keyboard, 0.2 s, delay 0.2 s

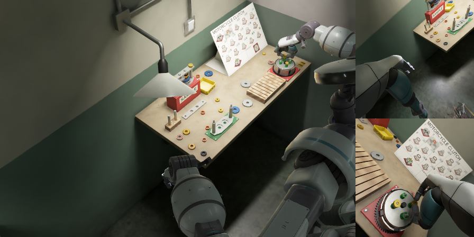R 562 1344 1725, 9 99 12, -87 2 49, 5, tips 24 39 133, 27 73 135, 9 55 80. L -58 1193 724, 15 97 -20, 58 -25 -78, 119, tips 22 14 152, 30 -130 154, 6 -130 154. Base. Camera 1428, -5 73 68, 100 6 0

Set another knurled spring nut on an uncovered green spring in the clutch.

R> z9 thumb 0 -5 0 index -1 6 0 middle 0 0 4
